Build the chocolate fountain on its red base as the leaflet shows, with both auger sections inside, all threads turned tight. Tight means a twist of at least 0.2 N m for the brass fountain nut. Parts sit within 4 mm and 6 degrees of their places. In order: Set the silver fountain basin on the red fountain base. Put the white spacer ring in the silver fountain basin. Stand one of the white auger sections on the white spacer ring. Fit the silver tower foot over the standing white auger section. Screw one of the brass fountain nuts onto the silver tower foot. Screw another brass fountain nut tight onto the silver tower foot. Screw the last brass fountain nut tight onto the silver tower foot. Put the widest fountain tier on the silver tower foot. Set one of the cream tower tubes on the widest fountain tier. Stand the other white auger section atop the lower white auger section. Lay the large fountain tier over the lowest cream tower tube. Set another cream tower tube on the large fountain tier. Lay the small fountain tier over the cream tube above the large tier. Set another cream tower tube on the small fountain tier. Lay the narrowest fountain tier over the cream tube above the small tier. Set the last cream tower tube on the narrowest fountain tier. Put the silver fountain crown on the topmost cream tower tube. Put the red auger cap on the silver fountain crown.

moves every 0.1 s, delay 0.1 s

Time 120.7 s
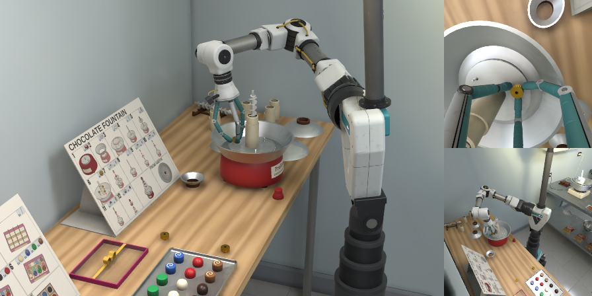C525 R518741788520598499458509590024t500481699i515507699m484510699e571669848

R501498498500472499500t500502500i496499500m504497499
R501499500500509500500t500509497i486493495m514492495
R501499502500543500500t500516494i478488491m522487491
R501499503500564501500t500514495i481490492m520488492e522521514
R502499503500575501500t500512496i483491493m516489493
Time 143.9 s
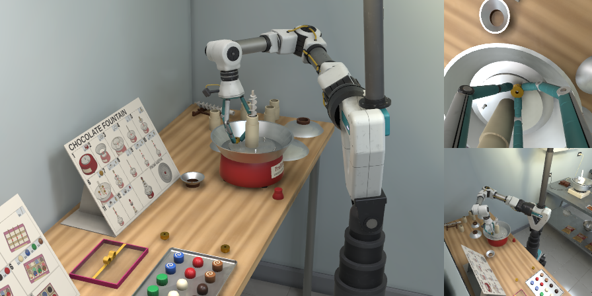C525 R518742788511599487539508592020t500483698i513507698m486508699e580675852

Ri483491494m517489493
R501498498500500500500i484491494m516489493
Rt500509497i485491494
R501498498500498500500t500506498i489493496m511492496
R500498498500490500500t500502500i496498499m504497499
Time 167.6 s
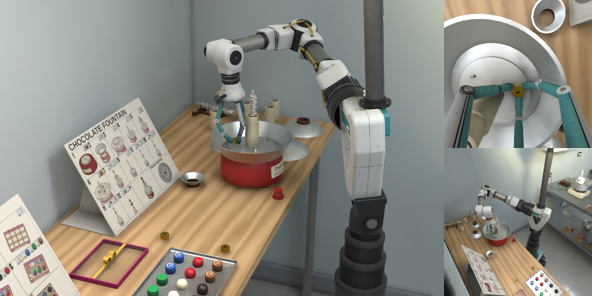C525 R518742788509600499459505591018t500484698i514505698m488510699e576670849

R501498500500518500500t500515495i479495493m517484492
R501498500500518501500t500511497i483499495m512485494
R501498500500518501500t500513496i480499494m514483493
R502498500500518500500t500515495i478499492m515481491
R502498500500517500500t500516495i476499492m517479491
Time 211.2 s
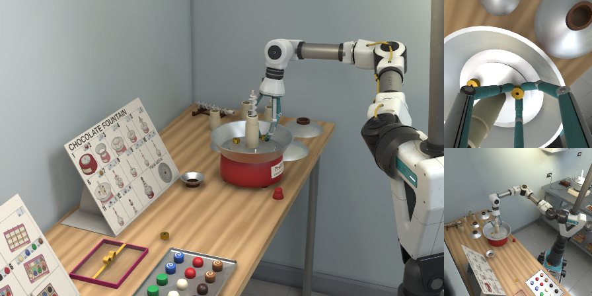C525 R542741793485598488593510464019t500485698i513505698m485511699e638667773

R501498495499561501500t500502499i495501499m504493498e509478490
R500498497499528501500t500501500i498500500m502499500e502492497
R500498499500492500500t500499500i500499500m500502500
R499499501500458500500t500498500i500500499m499502500
R499499502500436500500i500500499
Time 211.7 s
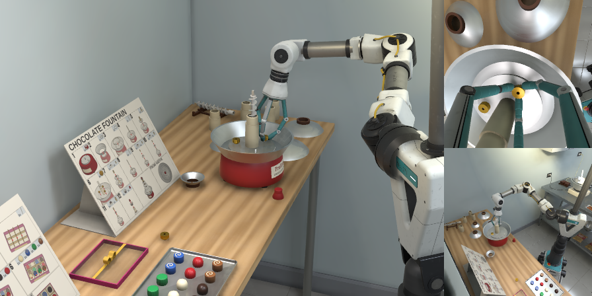C525 R542741793481598497565510425022t500484698i515506699m484511699e643660769

R498499502500425500500e472532516
R498499502500421500500
R497499501500426500500
R498499500500439500500t500499502i500502502m500497501
R500498499500472500500t500499501i499502501m501497500
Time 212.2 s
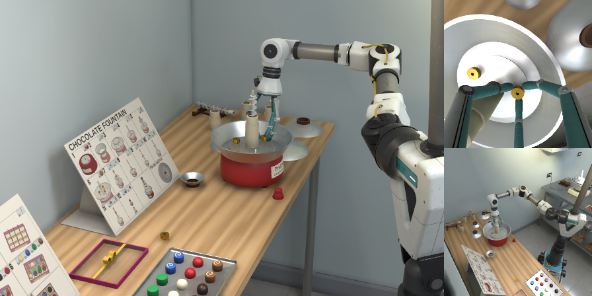C525 R542742793492598482599510509024t500483698i515506698m483512699e634670774

R502498498500508500500t500507498i489496497m512492496
R504498498500542500500t500514494i481490492m520488492e517494496
R505498497500564500500t500510496i486492494m516490493e526488492
R505498496500575501500t500506498i491496497m511492496e529482489
R504497495500579501500i490499497m510490496e525477487
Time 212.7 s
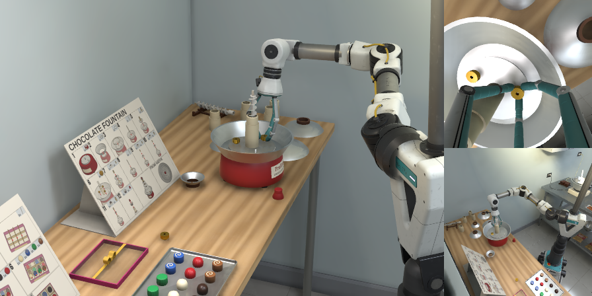C525 R542742793488598485598509484019t500485697i513504698m486512698e635669774

R503497495500574501500t500506499i488500497m509488496e517475488
R501498496499561501500t500505499i491500498m507491497
R500498497499528501500t500502499i497500499m503497499
R500498499500492500500t500499500i500499500m500501500
R499498501500458500500i500500499m499502500
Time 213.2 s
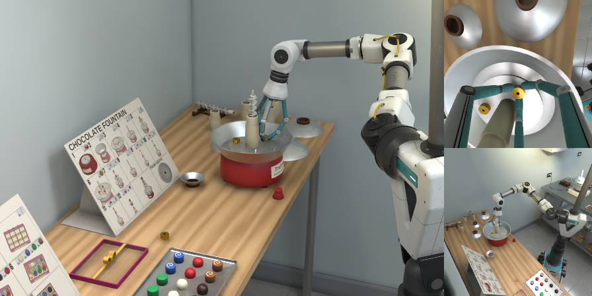C525 R542741792481598498559510420020t500485698i515505698m485511699e643660769

R499499502500437499500t500499500
R498499502500425500500e472531516
R498499502500421500500
R497498501500426500500m501499500
R498499500500439500500t500499502i500503502m499496501
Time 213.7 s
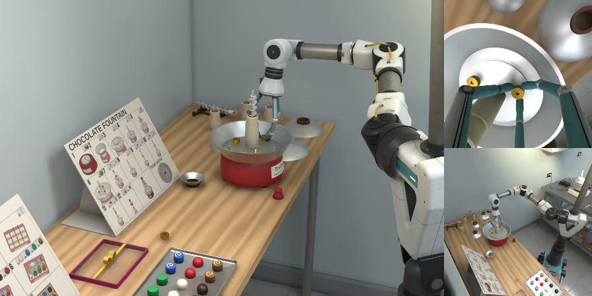C525 R542741793489598485599510491023t500483698i515505697m484513699e637668773

R500499499500472500500t500500501i498502500m502495499
R502498498500508500500t500508498i488496497m512490496e501503500
R504498498500542500500t500512495i484492494m517489493
R505498497500564500500t500508497i489494496m513491495
R504498496500575501500t500507498i491496497m510492496e528481489
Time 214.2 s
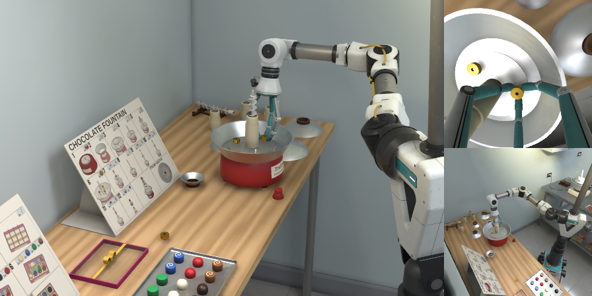C525 R542742793490598484599509494020t500485698i513506698m485511699e635669774

R503498495500578501500t500506498i492496497m509492496e524477488
R502498496500567501500m508491496e517479490
R501498496500552501500t500505498m508491497e509483492
R500498498499532501500
Rt500507498i487494496m510490496
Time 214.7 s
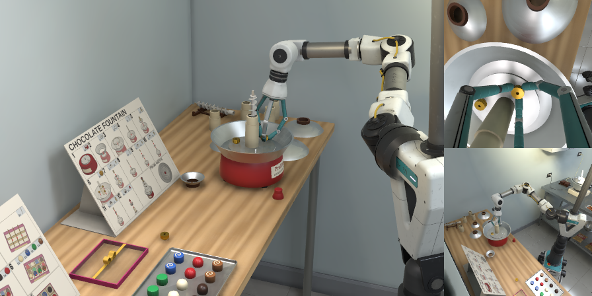C525 R542742792482598497566510425020t500484698i514507698m485511698e642662770

Rt500510497i484493494m513488494
R500498499500503500500t500512496i482491493m515486493
Rt500511496
Rt500510497i483491494m514487494
Ri484492494m513487494
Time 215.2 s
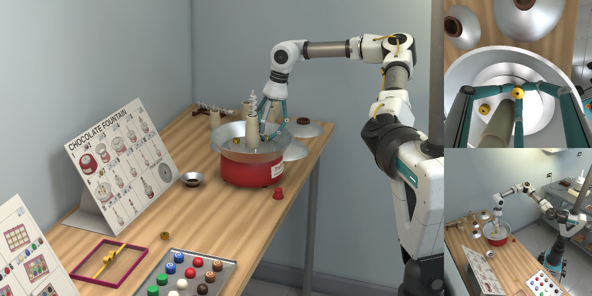C525 R542742792481598498558510419019t500485698i513507698m486511698e643660769

R500497499500498500500t500507498i488494496m510490496
R499497500500490500500t500503499i496498499m504497499
R499497500500478500500t500499500i501500500m500501500
R499498501500458500500i501500500m499501500
R499498502500440500500t500499500
